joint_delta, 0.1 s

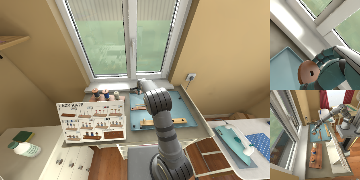R joints -23 35 -18 91 7 19 6, 609 84 127, 0 -1 -100, 100 -1 0, 51, tips 13 7 105, 18 71 105, 3 71 105. Torso joints 589. Base. Camera 22 154 717, 72 -5 -69, -6 -100 0

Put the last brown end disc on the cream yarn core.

R459512519422487564503486t501512500i500493499m501495499
